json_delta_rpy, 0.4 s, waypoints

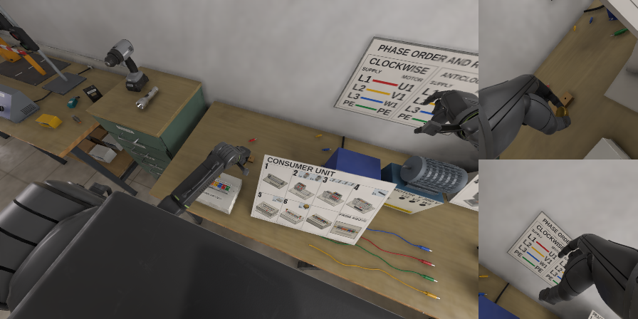R 583 -275 1242, 46 0 -89, 89 0 46, 42, tips 13 2 104, 13 77 105, 5 37 63, -8 34 56, -18 33 50. L 484 153 902, 1 0 -100, -98 20 -1, 8, tips 13 -24 104, 13 -50 105, 6 -38 53, -8 -36 47, -18 -35 42. Base. Head 22 58. Camera 117 25 1552, 49 20 -85, 38 -93 0

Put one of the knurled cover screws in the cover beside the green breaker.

{"right": {"position": {"x": 0.5, "y": -0.6, "z": -0.3}, "thumb": {"thumb_x": 0.1, "thumb_y": 0.5, "thumb_z": 0.5}, "middle": {"middle_x": 0.0, "middle_y": 0.0, "middle_z": 0.1}, "ring": {"ring_x": 0.0, "ring_y": 0.0, "ring_z": 0.1}, "little": {"little_x": 0.1, "little_y": 0.0, "little_z": 0.1}}, "left": {"position": {"x": -92.8, "y": 0.1, "z": -4.3}, "rotation": {"roll": 0.1, "pitch": 0.4, "yaw": 9.7}, "grip": 0.00, "thumb": {"thumb_x": 0.4, "thumb_y": -11.3, "thumb_z": -3.3}, "index": {"index_x": 1.9, "index_y": 11.8, "index_z": -4.0}, "middle": {"middle_x": 0.0, "middle_y": 0.0, "middle_z": -0.1}, "ring": {"ring_x": -0.2, "ring_y": 0.7, "ring_z": 0.8}, "little": {"little_x": 0.3, "little_y": 0.0, "little_z": -0.1}}, "head": {"pan": -0.1, "tilt": 0.0}}
